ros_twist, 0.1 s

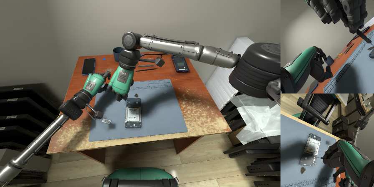R 444 66 853, 22 12 -97, -93 34 -17, 0, tips 16 36 125, 21 47 122, 4 52 123, -9 33 67, -19 34 62. L 555 162 822, 74 -24 -63, -53 37 -76, 11, tips 17 -29 106, 18 -65 108, 7 -44 74, -10 -40 66, -21 -39 60. Base. Head 0 44. Camera 149 0 1257, 60 0 -80, 0 -100 0

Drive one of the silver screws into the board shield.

right_twist: {linear: {x: 0.000, y: 0.000, z: 0.000}, angular: {x: 0.00, y: 0.00, z: 0.00}}
right_gripper: {position: 0.000}
right_thumb: {thumb_x: 0.000, thumb_y: 0.000, thumb_z: 0.000}
right_index: {index_x: 0.000, index_y: 0.000, index_z: 0.000}
right_middle: {middle_x: 0.000, middle_y: 0.000, middle_z: 0.000}
right_ring: {ring_x: 0.000, ring_y: 0.000, ring_z: 0.000}
right_little: {little_x: 0.000, little_y: 0.000, little_z: 0.000}
left_twist: {linear: {x: 0.000, y: 0.000, z: 0.000}, angular: {x: 0.00, y: 0.00, z: 0.00}}
left_gripper: {position: 0.011}
left_thumb: {thumb_x: 0.000, thumb_y: 0.000, thumb_z: 0.000}
left_index: {index_x: 0.000, index_y: 0.000, index_z: 0.000}
left_middle: {middle_x: 0.000, middle_y: 0.000, middle_z: 0.000}
left_ring: {ring_x: 0.000, ring_y: 0.000, ring_z: 0.000}
left_little: {little_x: 0.000, little_y: 0.000, little_z: 0.000}
cmd_vel: {linear: {x: 0.000, y: 0.000}, angular: {z: 0.00}}
head: {pan: 0.00, tilt: 0.00}
